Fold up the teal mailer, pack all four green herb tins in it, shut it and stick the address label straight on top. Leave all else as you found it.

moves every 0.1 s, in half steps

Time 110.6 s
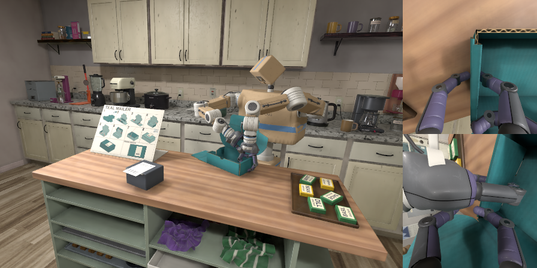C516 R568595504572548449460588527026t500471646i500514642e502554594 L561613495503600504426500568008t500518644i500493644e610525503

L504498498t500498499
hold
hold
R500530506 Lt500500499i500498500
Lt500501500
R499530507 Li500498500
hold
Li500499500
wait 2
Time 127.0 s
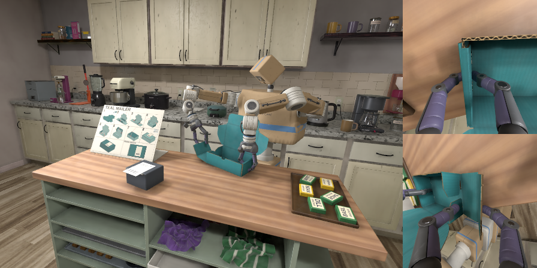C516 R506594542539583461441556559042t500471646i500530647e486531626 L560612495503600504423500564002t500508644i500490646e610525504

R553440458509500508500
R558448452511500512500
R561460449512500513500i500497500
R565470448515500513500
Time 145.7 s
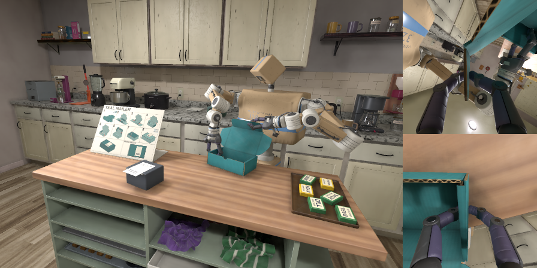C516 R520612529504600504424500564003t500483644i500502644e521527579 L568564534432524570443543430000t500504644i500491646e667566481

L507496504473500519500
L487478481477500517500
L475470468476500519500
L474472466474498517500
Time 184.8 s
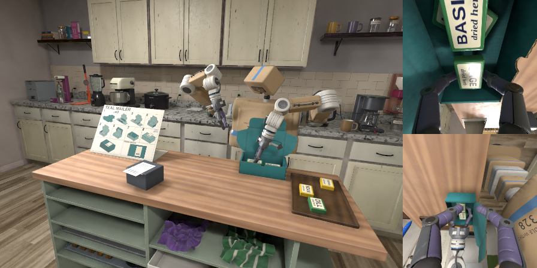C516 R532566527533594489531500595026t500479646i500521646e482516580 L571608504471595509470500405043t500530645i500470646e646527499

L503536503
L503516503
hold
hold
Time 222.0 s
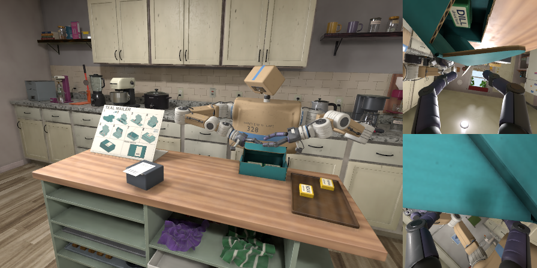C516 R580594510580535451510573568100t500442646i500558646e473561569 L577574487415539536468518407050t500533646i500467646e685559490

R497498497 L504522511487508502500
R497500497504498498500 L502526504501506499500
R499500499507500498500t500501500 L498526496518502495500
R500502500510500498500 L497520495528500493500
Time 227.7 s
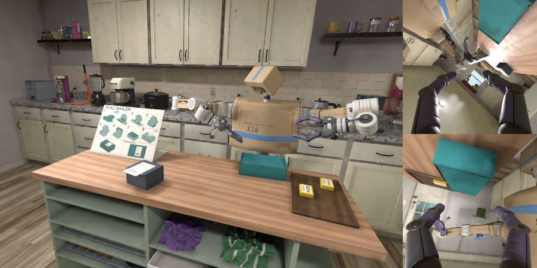C516 R552579513583551477518515597100t500442646i500558646e468546583 L604554472423525558472569434050t500533646i500467646e681536492

R433450479473522506500 L485480532482498500500
R424442478469526508500t500510500i500488500 L483474541477498501500t500488500i500512500
R425442474468526512500t500505500i500488500 L484476539477498499500i500511500
R426442472471526515500i500488500 L482478535477498499500t500495500i500505500
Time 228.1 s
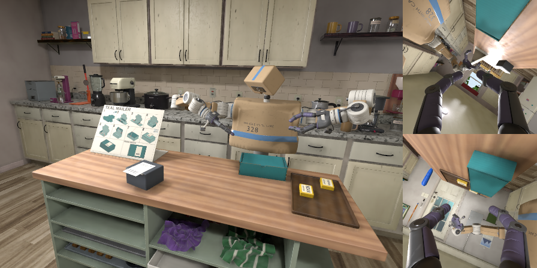C516 R536568507573548451533538587073t500454646i500544646e465545595 L600550479422534553474558423024t500520646i500480647e686536493

R426442472473526516500t500504500i500488500 L482476535479498500500t500495500i500505500
R426442472474528520500t500507500i500488500 L485476535479498500500t500496499i500505499
R426442472475528523500t500509500i500488500 L485476535477500499500t500490496i500515494
R427442473476528524500t500511500i500488500 L484476536477500499500t500496499i500505499
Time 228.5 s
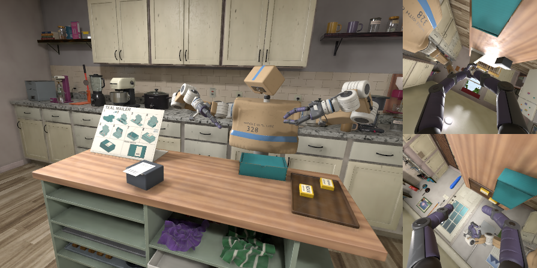C516 R518555500554545429542559569052t500461646i500529647e465543601 L596545486422543545475545414010t500514645i500488645e688536494

R427444473478528525500t500512500i500495500e506474505 L484476536479500497500t500493497i500509496
R426442472481530528500t500512500i500495500 L484476536479500497500t500505502i500493503
R429440472484530531500t500503500i500498500 L484476536479500497500t500505502
R430442470485530532500t500508498i500485496 L484478534479502497500
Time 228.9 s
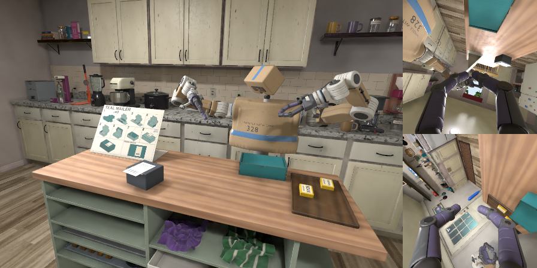C516 R501543493528542414541576550032t500474646i500522647e466537601 L592541494423552537476530408008t500513645i500489645e688531496

R430442470488530532500t500505500i500498500 L484476534479502497500
R429442469491532535500t500510497i500489496 L484476536479502497500
R434444472492530533500t500502501i500505502 L484476536479502497500
R461464484496520520500 L484478536479502497500
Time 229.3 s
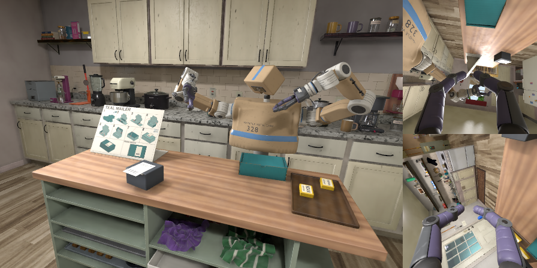C516 R484531486499538407530588536015t500482645i500514644e469530596 L588536500425559529475515404013t500515646i500486646e685525498

R488488495499508507500 L484478536480502496500
Rt500499500 L484476536478504494500
L485476532480504496500
L493486520489502498500
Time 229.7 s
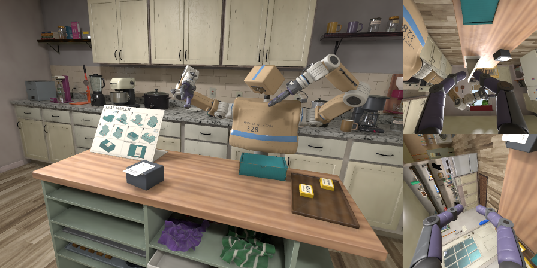C516 R482530485495537407528589535024t500480646i500520647e470528595 L584532508428566521473501404013t500515646i500486646e680516502

hold
L504498501500500500500
R504496501
hold
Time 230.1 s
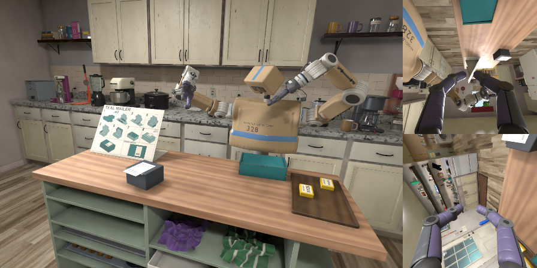C516 R482530485495537407528589535024t500479646i500520647e470528595 L584531508428567520473500404013t500515646i500486646e679515502

hold
L503498500
R504496501
L504498501
hold
R503496503
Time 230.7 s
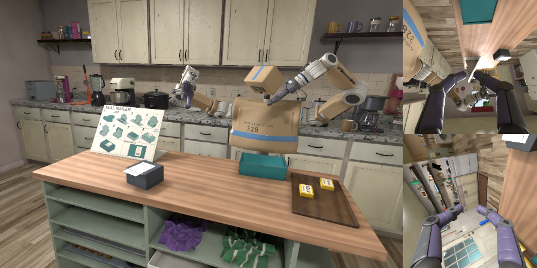C516 R482530485495537407528589535024t500479646i500520647e470528595 L584531508428567520473500404013t500515646i500486646e679515502

hold
B500499501
B499496501
B498493501
B498489502
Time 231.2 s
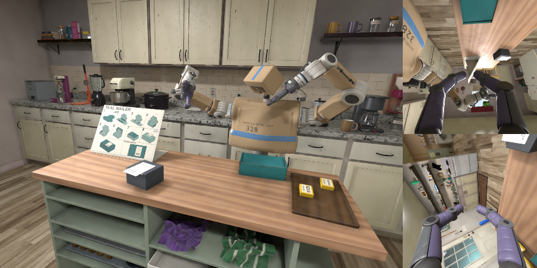C516 R481530486495538407528589535024t500479646i500520647e469528596 L583531509428567520473500404013t500515646i500486646e678515503

B497484502
B496480503
B495476504
B494472504
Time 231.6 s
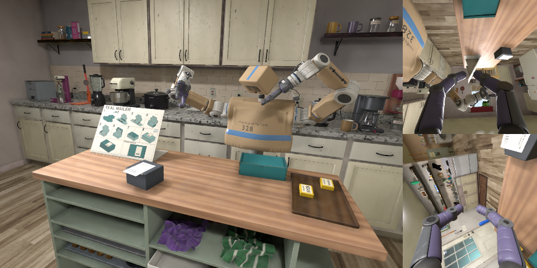C516 R475530489496538407528589535024t500479646i500520647e461528598 L576531513428567519474500403013t500515646i500486646e672515508

B493469505
B492466506
B492462506
B491458506
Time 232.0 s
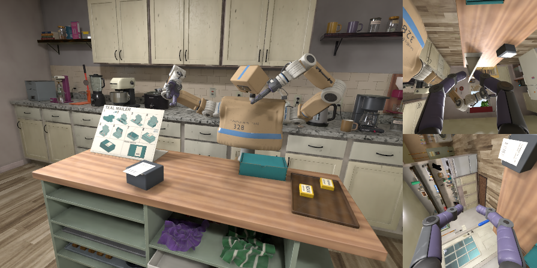C516 R464529495497537407527589535024t500479646i500520647e448528604 L564531520428567518475500403013t500515646i500486646e660515517

B491456506
B490453507
B489450508
B489447509
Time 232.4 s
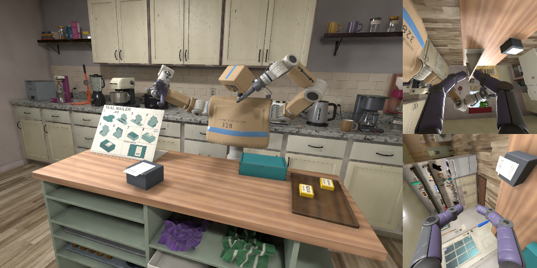C516 R447530502499538407527589536024t500479646i500520647e429528611 L547531530427567517478500403013t500515646i500486646e643515529

B489446508
B488442509
B488442509
B487439509
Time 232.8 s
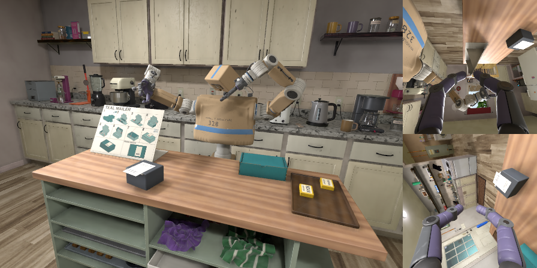C516 R427530511502538407526589537024t500479646i500520647e407528619 L527531541427567515480500402013t500515646i500486646e622515543

B487438509
B486435510
B486434511
B487435510
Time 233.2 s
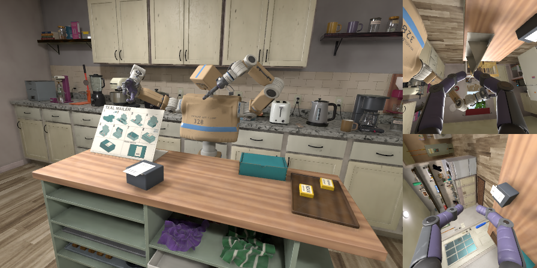C516 R405530520505537407525589537024t500479646i500520647e381528627 L503531553427567512483500401013t500515646i500486646e599515558

B487434510
B486434510
B486434511
B486435510
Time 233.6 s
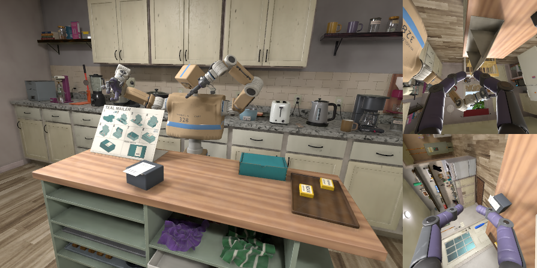C516 R381530528508537408523589538024t500479646i500520647e354528635 L479531565426567510486500401013t500515646i500486646e574515572

B486435510
B487435510
B487437510
B487437510
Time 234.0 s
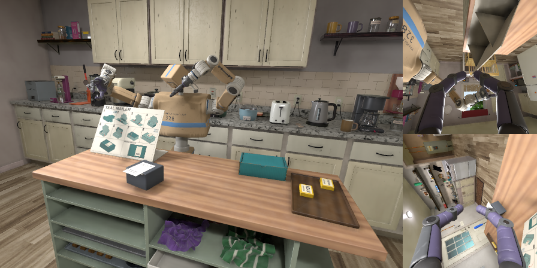C516 R358530536510538408522589539024t500479646i500520647e328528642 L455531575426567508489500401013t500515646i500486646e550515586

B487439509
B488442509
B488443509
B488446508
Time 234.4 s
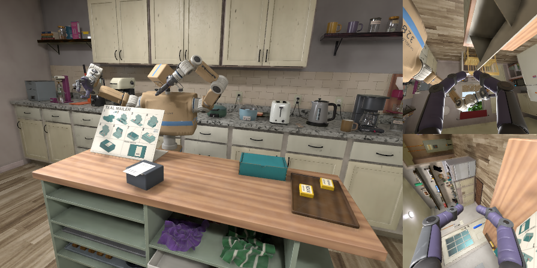C516 R337530542513537408521589539024t500479646i500520647e304528647 L432531584426567506492500400013t500515646i500486646e527515598

B489447508
B490451508
R504496501 B490453508
B490455507
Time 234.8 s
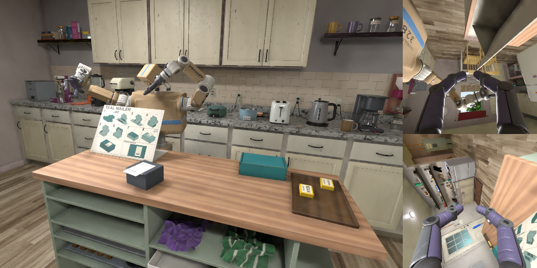C516 R319530547515538409520589540024t500479646i500520647e282528651 L412531591426567504495500400013t500515646i500486646e507516607

B491459506
B492463506
B493466505
B494470504
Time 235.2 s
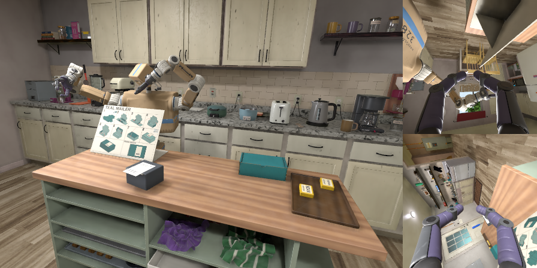C516 R304530551517537409519589540024t500479646i500520647e267528654 L397531597426567502496500400013t500515646i500486646e492516614

B495473504
B495476504
B495480503
B497485503
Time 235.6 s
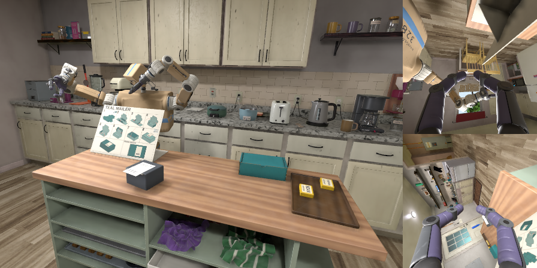C516 R295530553518537409519589541024t500479646i500520647e256528656 L388531600426567502498500400013t500515646i500486646e482516618

B498489502
B498493501
B499497501
B500497503
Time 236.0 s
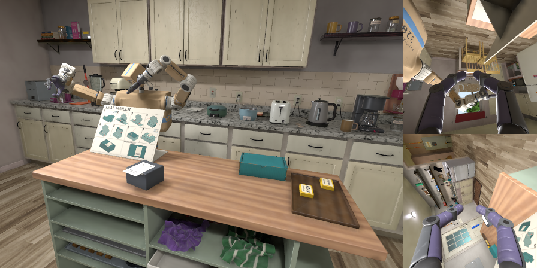C516 R293530553518537409519589541024t500479646i500520647e253528656 L385531601426567501498500400013t500515646i500486646e479516620

B499494508
B498489514
B498484521
B497480528
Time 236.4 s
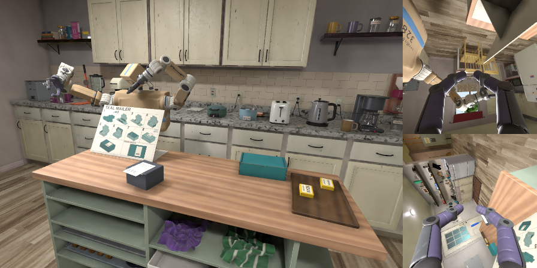C516 R294529550522537410517589541024t500479646i500520647e250528652 L384531602426567498502500400013t500515646i500486646e477515624

B496474535
B496470539
B496465547
L499498501 B495461552
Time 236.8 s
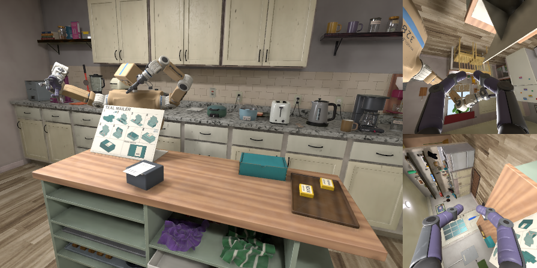C516 R299529543533537413512589543024t500479646i500520647e242528638 L382531605426567489514500401013t500515646i500486646e471515638

B495458556
B495454561
B495450566
B494447570
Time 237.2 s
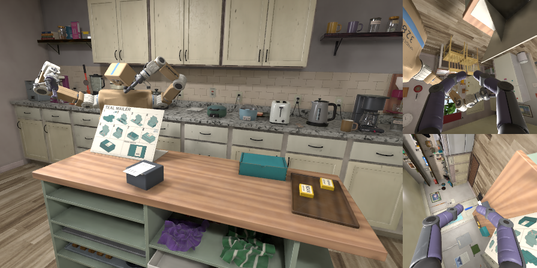C516 R307529532548538421504589545024t500479646i500520647e234528615 L377531608430567476532500405013t500515646i500486646e459515658

B494445573
B494443577
B495442578
B495438582
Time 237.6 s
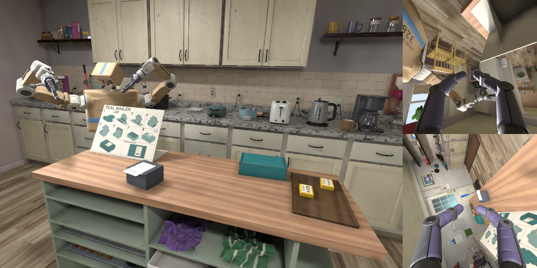C516 R320529521566538434493589544024t500479646i500520647e230528585 L371531612437567460554500416013t500515646i500486646e438515679

B494439581
B494437584
B494436585
B494438582
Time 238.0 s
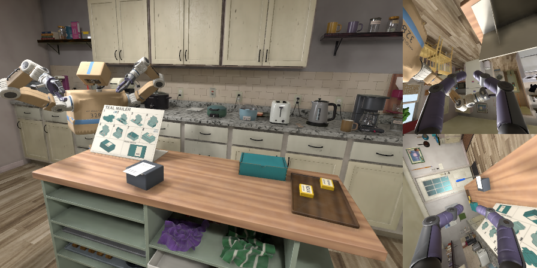C516 R338530512581537455481589541024t500479646i500520647e235528544 L361531613451567444575500434013t500515646i500486646e404515699

B494437584
B494438582
B494439581
B495442577
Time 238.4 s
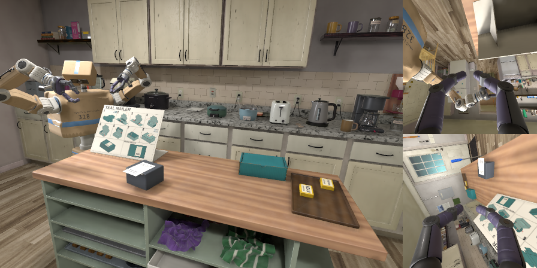C516 R353530509589538474473589536024t500479646i500520647e244528521 L354531613464567435588500452013t500515646i500486646e381515705

B495443575
B494447570
B494450567
B495452564
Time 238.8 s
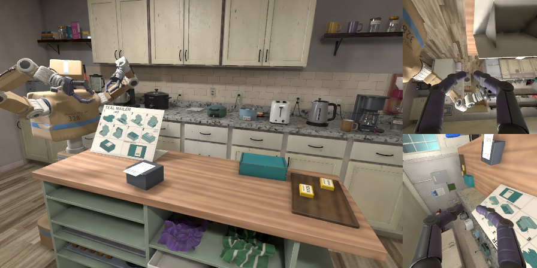C516 R370530509593538495465589529024t500479646i500520647e260528497 L347531611480567428596500473013t500515646i500486646e353516707

B495456558
B495460553
B496463549
B496468542
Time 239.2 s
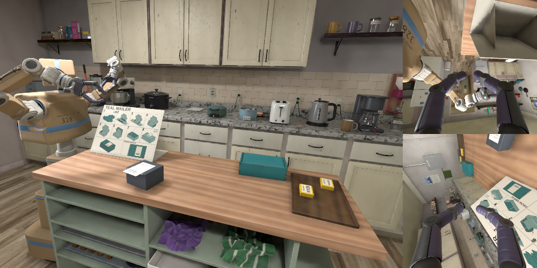C516 R383530512592537511461589522024t500479646i500520647e279528479 L342531608493567426600500490013t500515646i500486646e329516703

B496473537
B497477531
B498482524
B498487517
